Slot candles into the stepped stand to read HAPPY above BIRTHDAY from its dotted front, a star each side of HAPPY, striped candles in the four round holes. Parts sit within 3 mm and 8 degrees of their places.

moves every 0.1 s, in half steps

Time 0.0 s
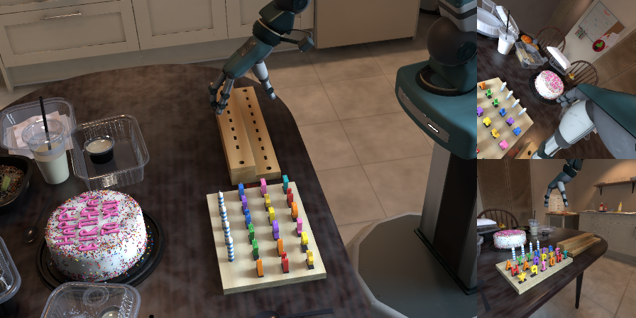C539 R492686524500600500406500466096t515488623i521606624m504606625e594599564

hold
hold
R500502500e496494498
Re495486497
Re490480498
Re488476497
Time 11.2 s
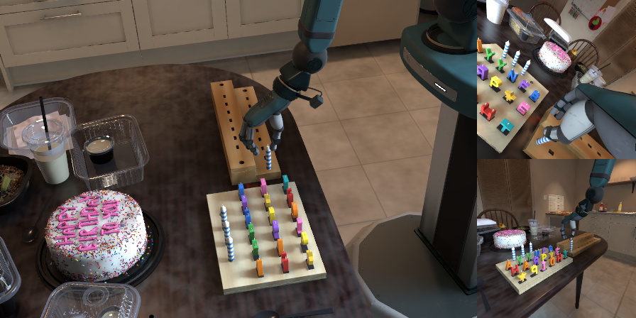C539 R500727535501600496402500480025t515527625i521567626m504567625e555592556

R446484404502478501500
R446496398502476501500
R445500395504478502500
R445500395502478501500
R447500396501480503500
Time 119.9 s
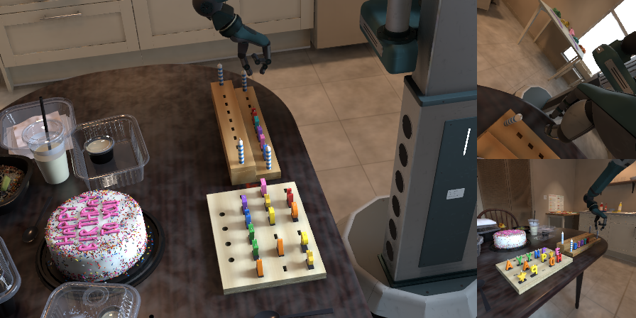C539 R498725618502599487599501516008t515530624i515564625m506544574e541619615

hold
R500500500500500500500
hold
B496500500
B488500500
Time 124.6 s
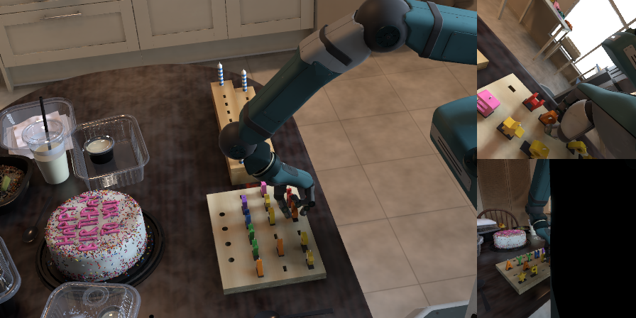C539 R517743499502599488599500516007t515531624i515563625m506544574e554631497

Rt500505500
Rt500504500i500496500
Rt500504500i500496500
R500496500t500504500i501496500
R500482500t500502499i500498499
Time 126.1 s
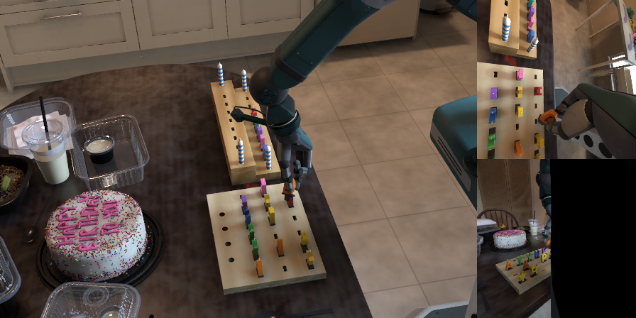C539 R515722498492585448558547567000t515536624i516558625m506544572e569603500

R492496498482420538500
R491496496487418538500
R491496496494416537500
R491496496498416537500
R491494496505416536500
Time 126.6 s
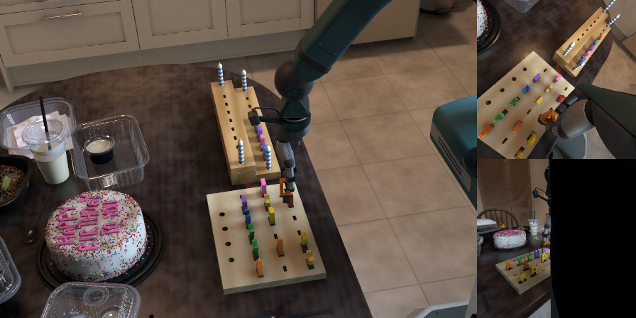C539 R513721497509580441482559579000t515536624i516558625m506544572e575596501

R492494494510416536500
R493494492515416534500
R493494490520418534500
R494494489524418533500
R497494488529418533500
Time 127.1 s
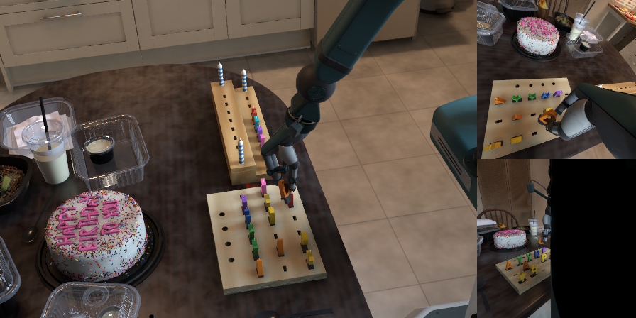C539 R512720496519591463423536552000t515536624i516558625m506544572e579592500

R497494488534420531500
R499494488537424530500
R500494487538428531500
R500496487537438529500
R501498489532452522500
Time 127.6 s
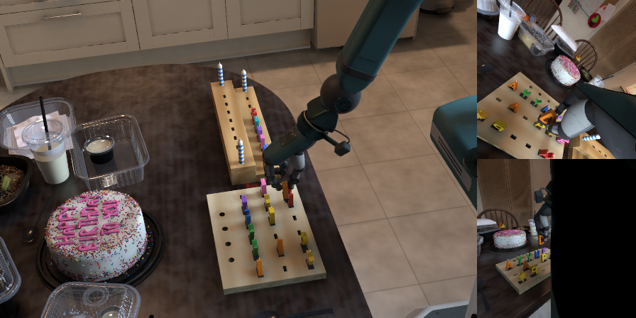C539 R510719495500600507400501492000t515536624i516558625m506544572e582589497

R501500494518472513500
hold
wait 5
R500500500
hold
hold
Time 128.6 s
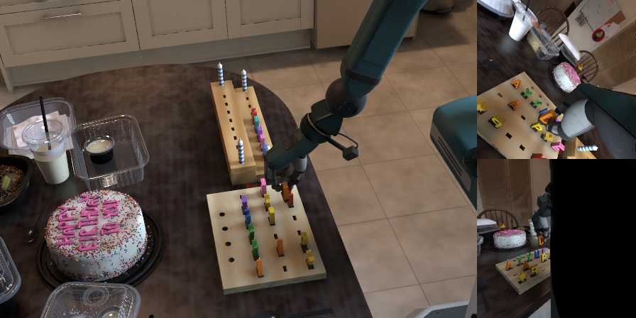C539 R510719494496599512401498484000t515536624i516558625m506544572e582589496

B502500500
B508500500
B518500500
B528500500
B537500500
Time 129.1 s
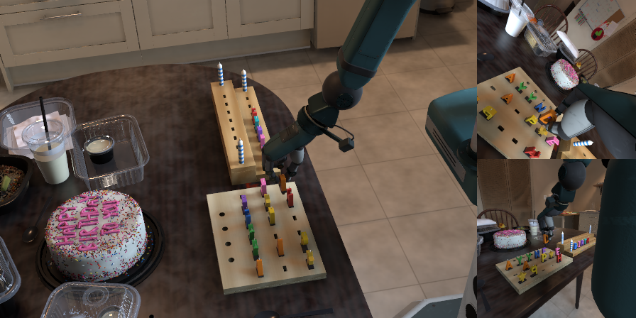C539 R509719503496599512401498484000t515536624i516558625m506544572e581589503

B545500500
B553500500
B559500500
B565500500
B569500500
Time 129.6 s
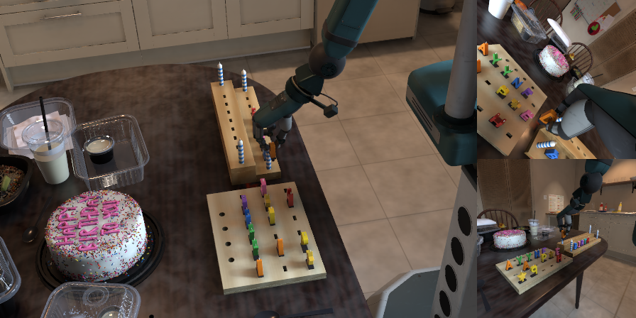C539 R504719532496599512401498484000t515536624i516558625m506544572e576589531

B571500500
B573500500
B573500500
R501500498 B572500500
B568500500
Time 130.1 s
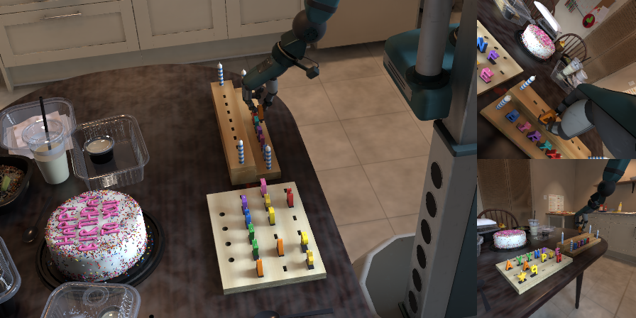C539 R499719569496599512401498484000t515536624i516558625m506544572e571589567

B564500500
B559500500
B553500500
B545500500
B536500500
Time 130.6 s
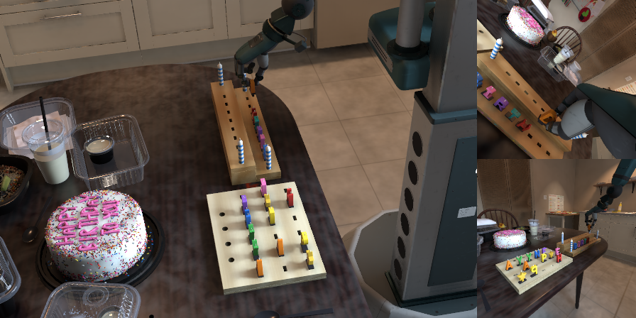C539 R495719596496599511401498484000t515536624i516558625m506544572e566589596

B527500500
B518500500
hold
hold
hold
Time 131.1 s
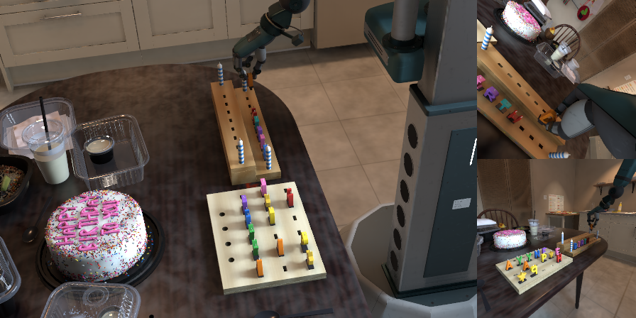C539 R494719602496599512401498484000t515536624i516558625m506544572e565589604

R501530507498502504500 B500500500
R500560513497506505500
R502576510
R500570504500502504500
R501546503
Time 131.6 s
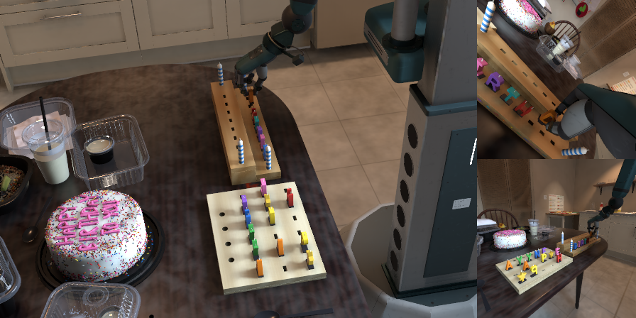C539 R494733604494599511401495487000t515536624i516558625m506544572e555599605

R501520503
R500504500500500500500
hold
hold
hold
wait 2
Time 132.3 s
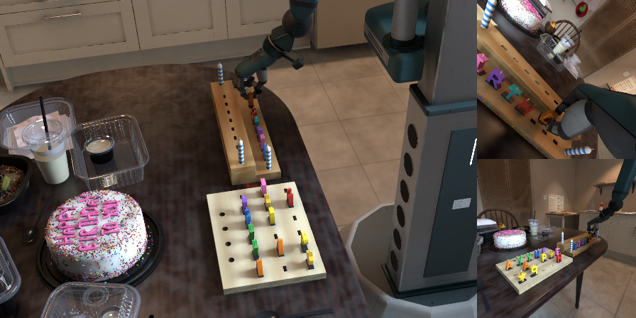C539 R494735604493599511401495487000t515536624i516558625m506544572e553601605

R503500495
R503500488497500501500
R503498488
hold
R501500498
R501500498
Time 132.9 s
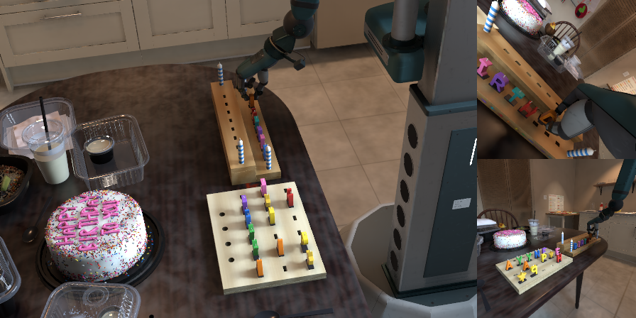C539 R494735602493599510401494487000t515536624i516558625m506544572e554601604

hold
hold
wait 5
R499510502
R499522502
R500528500
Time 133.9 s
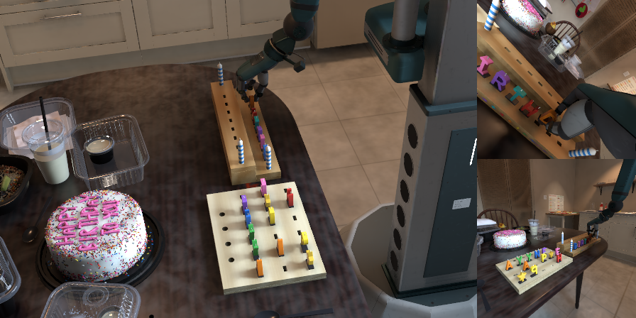C539 R494737602493599510401494487000t515536624i516558625m506544572e552603605

R500526500
R501520498
R500512500
R500506500
hold
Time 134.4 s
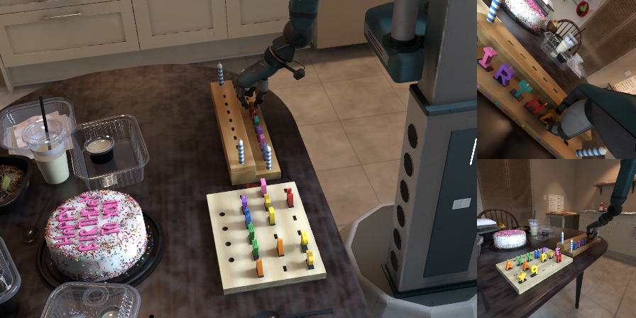C539 R494742602493599510401494487000t515536624i516558625m506544572e549606604

hold
Rt501501500i500499500
Rt500499500i500500501
Rt500498500i500502500
Rt500496500i500504500
Rt500496500
Rt500496500m500500501
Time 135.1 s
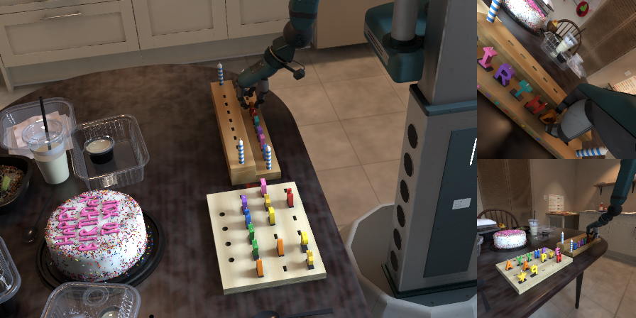C539 R494742602493599510401494487006t515532624i516562625m506544572e549606604

Ri499502500
Rm500500502
R499484497
R495456496i500501500
R485436480497498496500
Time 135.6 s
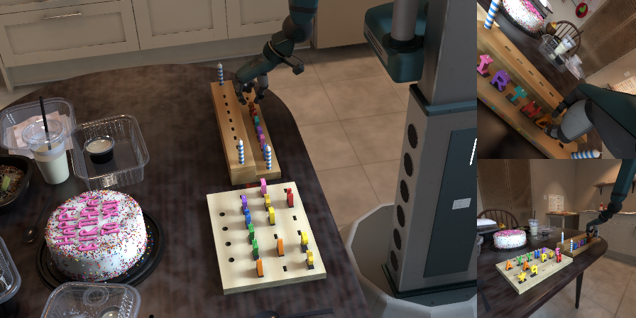C539 R493736601493599509401494487008t515530624i515563625m506544574e552603604

R467430453494498495500
R448434432492496494500
R439440418490496493500
R443448423490498493500
R452456433492500494500
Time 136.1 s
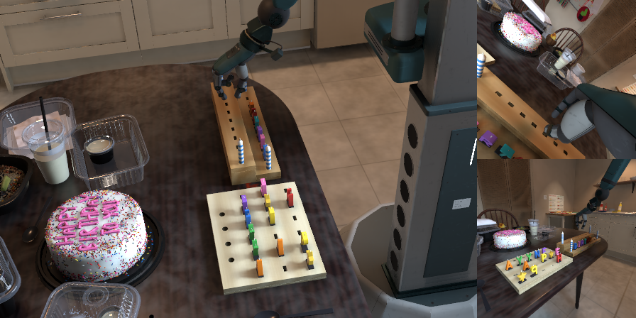C539 R480721584499600502401499485008t515530624i515563625m506544574e558596598

R469470452495500496500
R485486475
hold
hold
R501500498500500500500
hold
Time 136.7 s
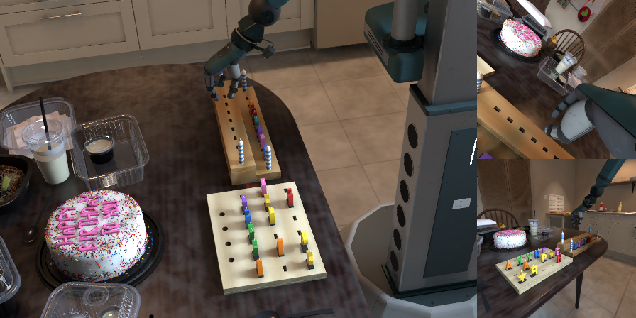C539 R477718579500600500401500485008t515530624i515563625m506544574e559596595

hold
B498500500
B492500500
B483500500
B474500500
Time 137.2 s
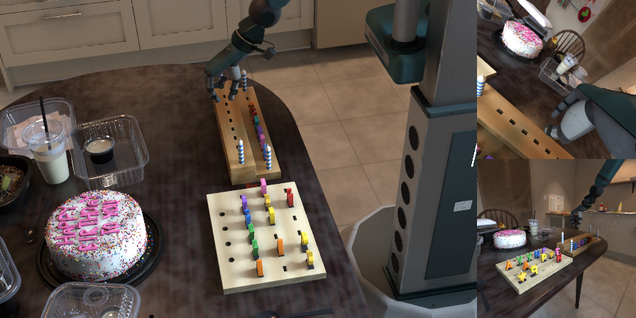C539 R478718576500600500401500485008t515530624i515563625m506544574e559596592

B465500501
B457500501
B449500501
B443500501
B437500501
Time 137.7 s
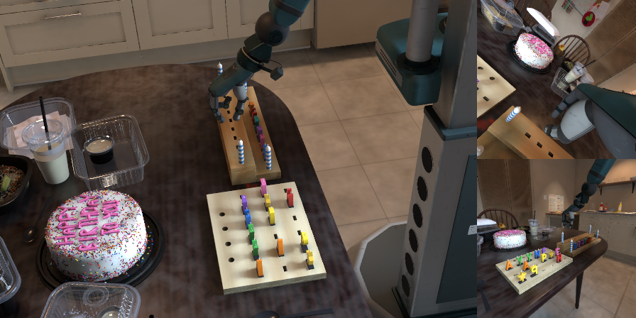C539 R482718553500600500401500484008t515530624i515563625m506544574e563596569

B432500501
B429500501
B427500501
B426500501
B427500501
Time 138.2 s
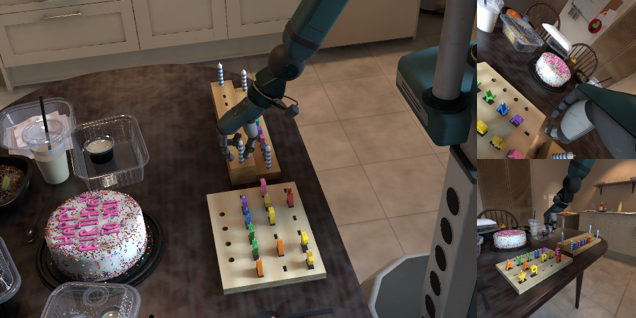C539 R487718516500600500401500484008t515530624i515563625m506544574e568596532

B429500501
B431500501
B436500500
B441500501
B447500501
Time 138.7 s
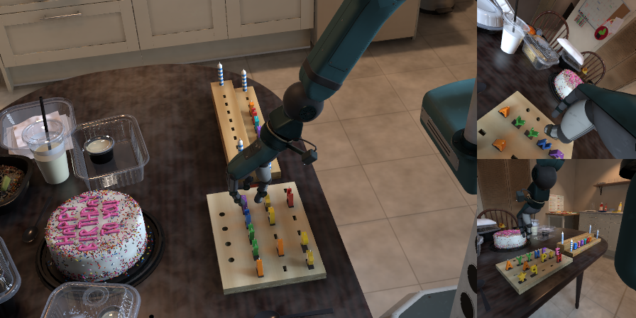C539 R492718484500600500401500484008t515530624i515563625m506544574e574596498

B454500501
B462500500
B470500500
B479500500
B489500500
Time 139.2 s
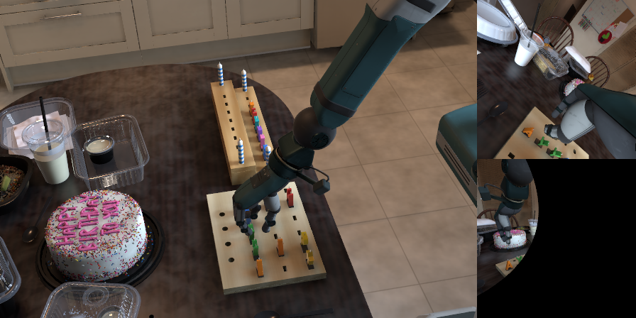C539 R496718463500600500401500484008t515530624i515563625m506544574e577596480

hold
hold
hold
hold
R501524503
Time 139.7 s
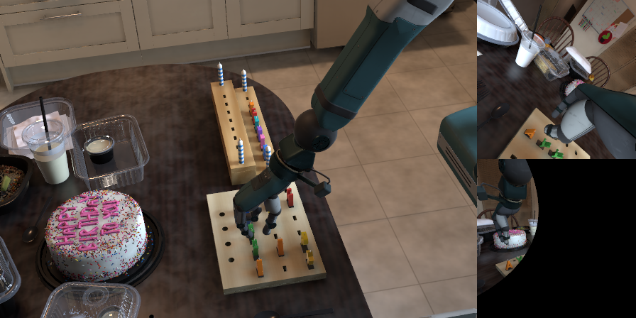C539 R496718462500600500401500484008t515530624i515563625m506544574e577596479

R498550508
R498578510500502500500
R498590508
R502584505
R501566503
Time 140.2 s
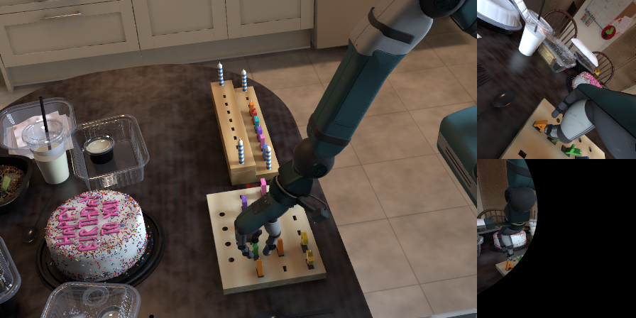C539 R496737464501600500401501485008t515530624i515563625m506544574e567608478

R501538503
R502516501
hold
R500502500
hold
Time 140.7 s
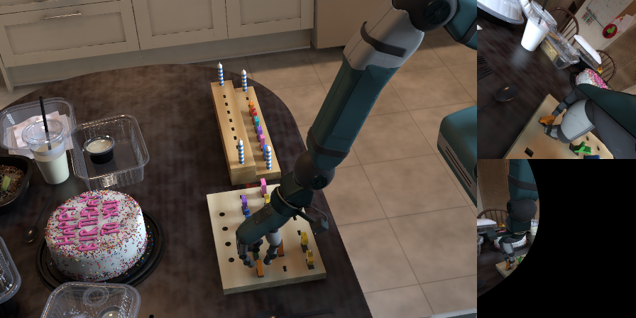C539 R496742464500600500401500485008t515530624i515563625m506544574e565612478

hold
hold
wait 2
R504498497t500504500i500495500
R506498496
Rt500504500i500495500
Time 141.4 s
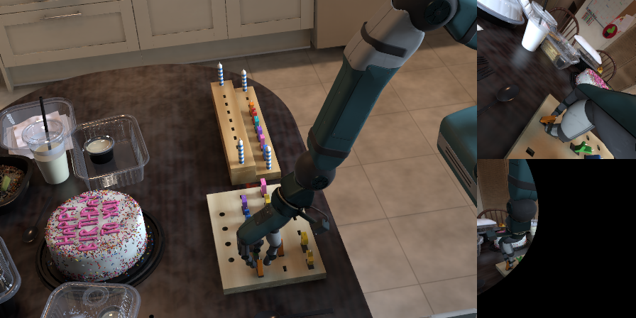C539 R496742464500600500401500485003t515533624i516559626m506544574e565612478

R501500498t500504500i501495500
Rt500504500i501495500
R501498498t500504500i500497500
R500486500t500501500i500497499m500500499
R500472500t500501499
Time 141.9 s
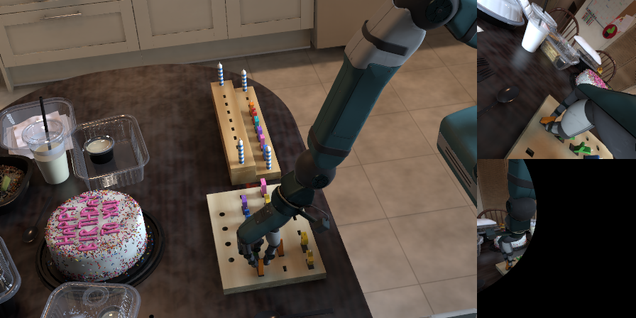C539 R496740463500600500401500485001t515535625i516557626m506544574e566611478

R500450500m500500498
R504434500i500499499
R521426503
R541428506
R566444509501500498500
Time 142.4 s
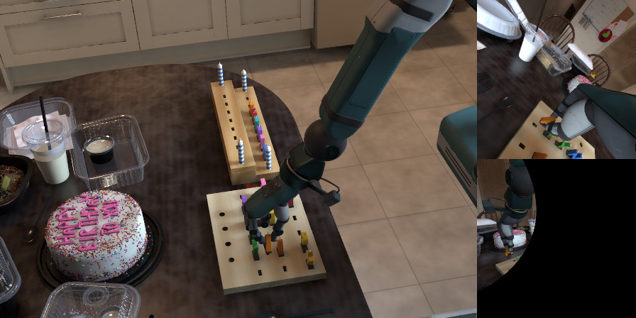C539 R500725464500600500401500485001t515534624i516557625m506544572e575598479

R579462511502500496500
R573476510
R558482507
R533490505501500498500
hold
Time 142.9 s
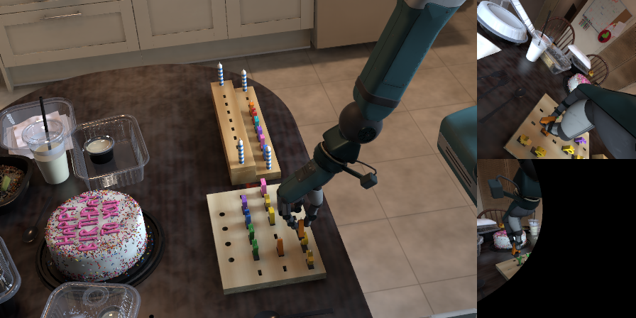C539 R516718466501600501401501484001t515535624i516557625m506544572e586588481

hold
R498500499501500498500
R501500498
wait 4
R500500500500500500500
hold
hold
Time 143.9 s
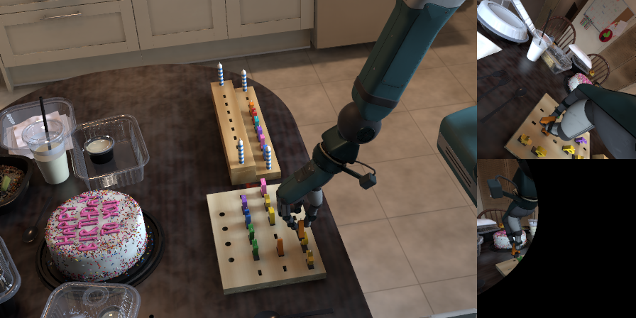C539 R516718466502600501401502484001t515535624i516557625m506544572e585588481

B502500500
B507500500
B514500500
B523500500
B531500500
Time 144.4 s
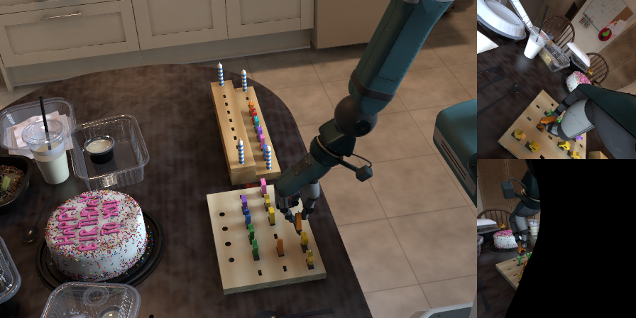C539 R515718473502600501401502484001t515535624i516557625m506544572e585588486

B538500500
B545500500
B552500500
B557500501
B562500501
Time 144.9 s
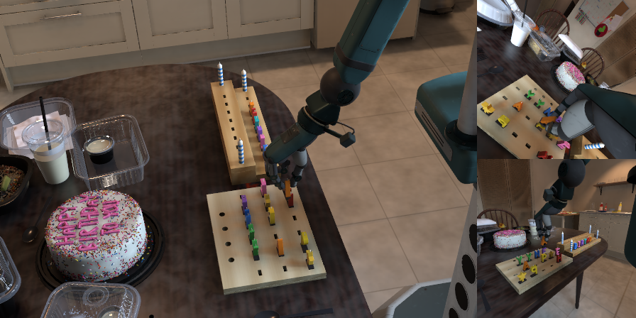C539 R511718495502600501401502484001t515535624i516557625m506544572e581588510

B566500500
B570500500
B572500500
B575500501
B575500500
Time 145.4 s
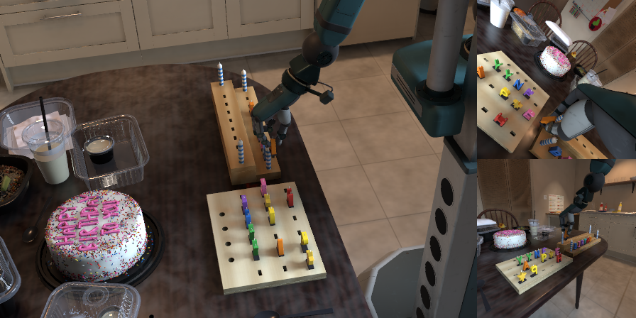C539 R505718534502600501401502484001t515535624i516557625m506544572e575588545

B576500500
B574500500
B572500501
B570500501
B566500500
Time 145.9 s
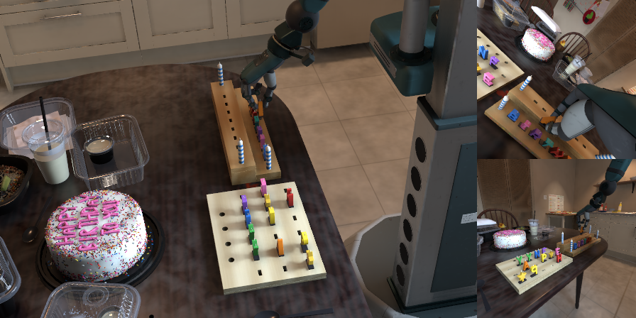C539 R499718571502600501401502484001t515535624i516557625m506544572e568588583

B562500500
B557500500
B551500501
B544500500
B537500500
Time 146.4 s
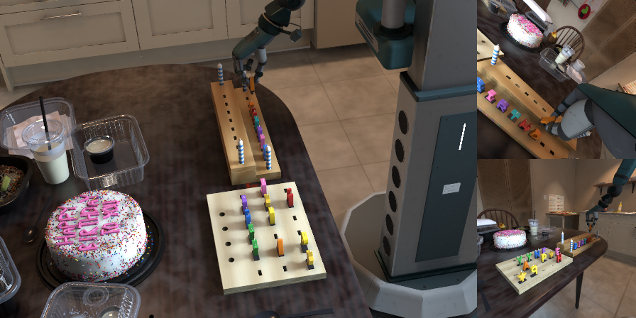C539 R495718596502600501401502484001t515535624i516557625m506544572e564588611

B530500500
B523500500
B515500500
hold
hold
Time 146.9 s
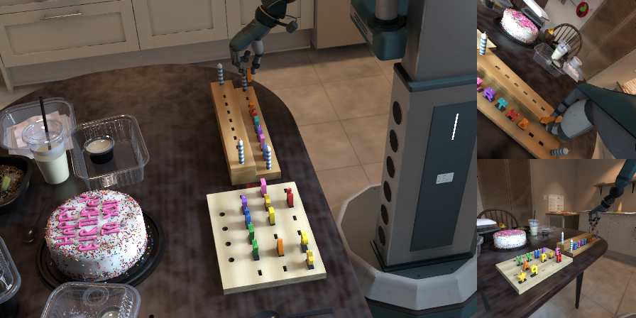C539 R493718607502600501401502484001t515535624i516557625m506544572e562588621

hold
R497526516502504496500 B500500500
R495554531501506494500
R494574526501504494500
R496572514502502496500
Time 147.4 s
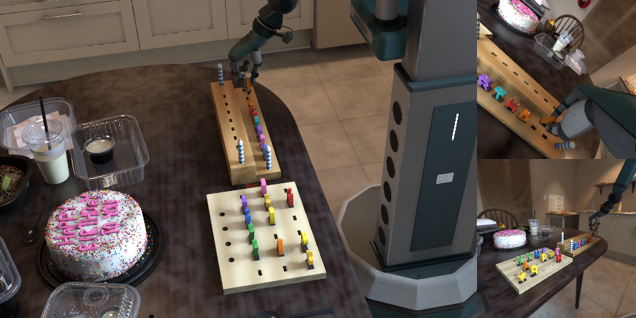C539 R492730610506600501401506486001t515535624i516557625m506544572e555594622

R499548506
R500520504
hold
hold
hold
R500500500
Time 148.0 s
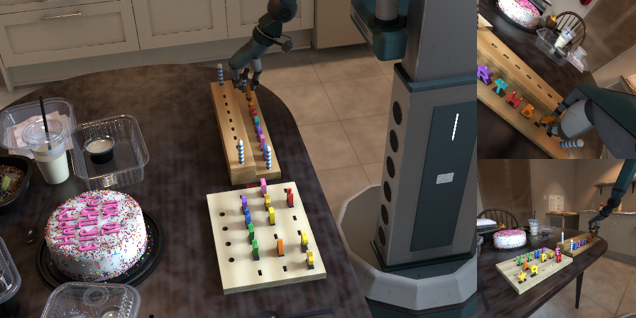C539 R492734611506600502401506487001t515535624i516557625m506544572e551599622

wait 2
R501502494
R503506488500498500500
R502508490
R502510496
R500510500
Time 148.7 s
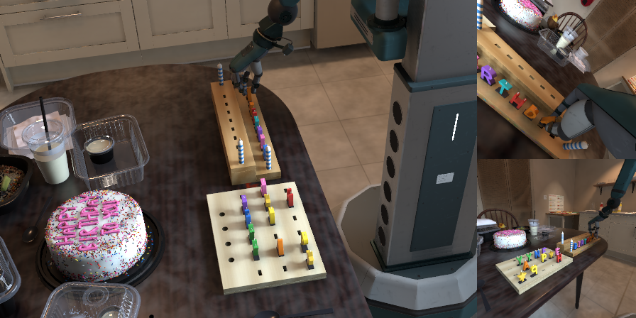C539 R492736610506600502401506486001t515535624i516557625m506544572e550600621

R500510500
R500516500
R500522500
R500520500
R500512500
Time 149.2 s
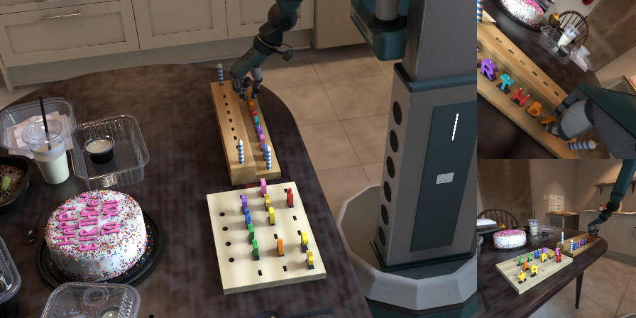C539 R492740610506600502401506486001t515535624i516557625m506544572e547603621

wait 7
Rt501501500i500499500
Rt500501500i500500501
Rt500498500i500502500
Rt500495500i500504500
Ri500504499
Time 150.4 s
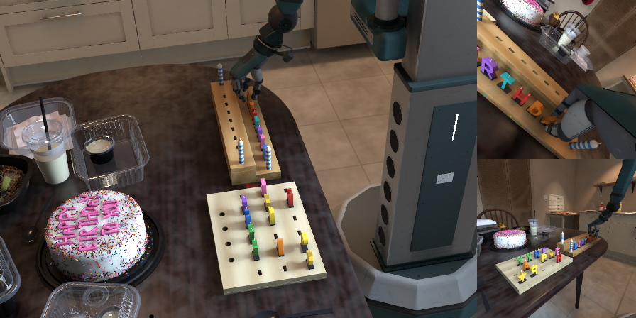C539 R492741610506600502401506486003t515533624i516559626m506544572e547604621

Rt500497500i499505500
Rm500500501
Rm500500502
R502488501
R502464501
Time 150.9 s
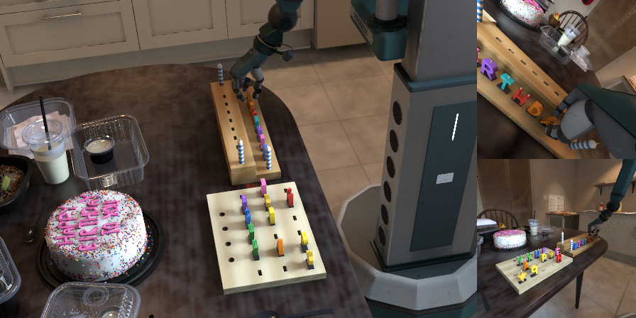C539 R492740610506600502401506486008t515530624i515563626m506544574e547603621

R490438498
R471422491499500502500
R449426483500498504500
R429440478499498506500
R423454475498498508500
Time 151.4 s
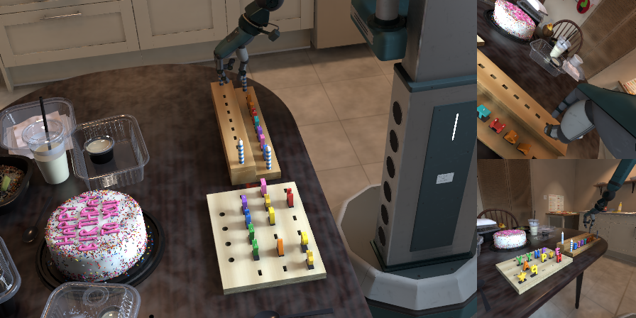C539 R480722606503600501401503485009t515530624i515563626m506544574e555595621

R433464478
R457474484498500504500
R481488493
hold
R500500500
hold
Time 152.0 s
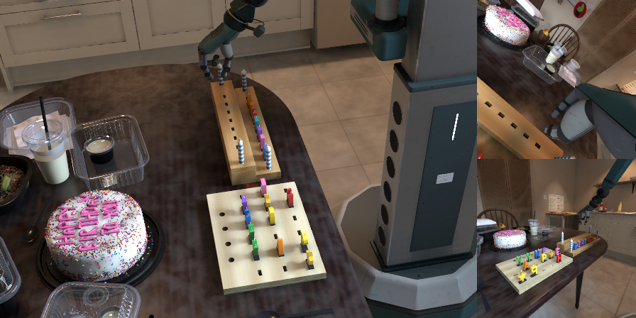C539 R473718603500600500401500484009t515530624i515563626m506544574e554596620

B499500500
B493500500
B485500500
B476500500
B467500500
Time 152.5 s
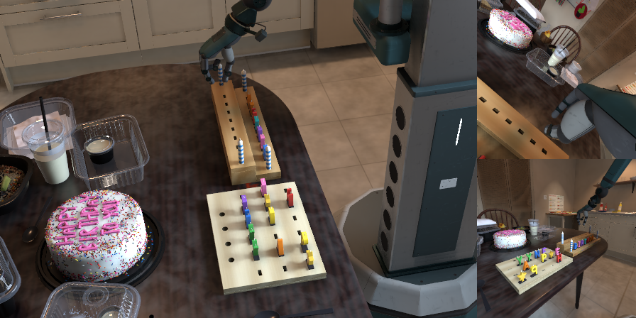C539 R474718596500600500401500484009t515530624i515563626m506544574e555596615

B460500499
B453500499
B446500499
B440500500
B436500500
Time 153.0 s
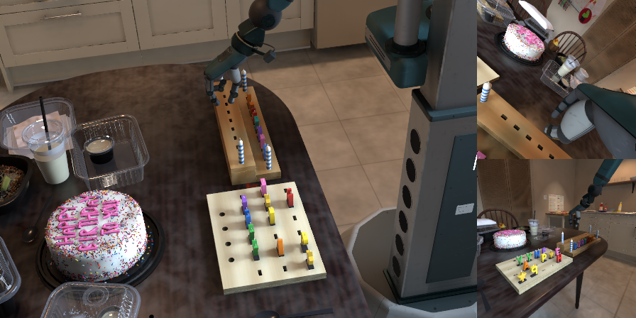C539 R478718570500600500401500484009t515530624i515563626m506544574e559596590

B432500500
B429500499
B426500499
B425500499
B425500499
